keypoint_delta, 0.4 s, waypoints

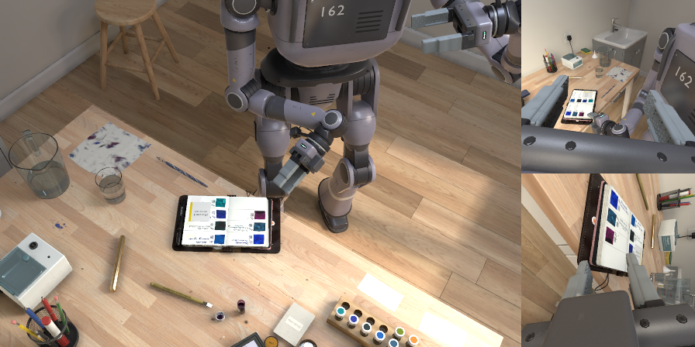R 75 1076 794, -63 48 -60, -43 -87 -25, 45. L 342 650 869, -97 22 -2, 2 15 99, 94. Camera 1137, 1 79 61, 100 -1 0

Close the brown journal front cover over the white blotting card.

R513561497472473499472468529 L500500500
